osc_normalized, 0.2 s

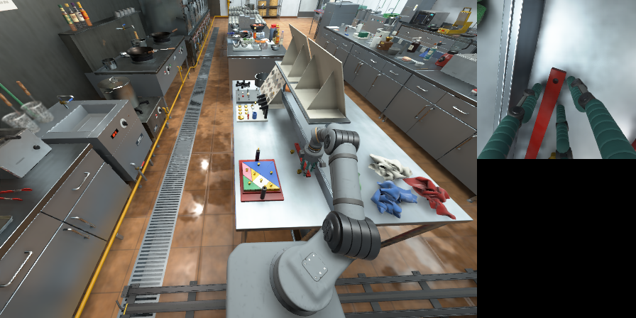R 616 -277 842, 3 -10 -99, -86 51 -8, 52. Base. Camera 18 166 1637, 66 -2 -75, -3 -100 0

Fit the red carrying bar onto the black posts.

[0.003, -0.007, -0.017, 0.000, 0.000, 0.000, 0.19, 0.000, 0.000, 0.000]
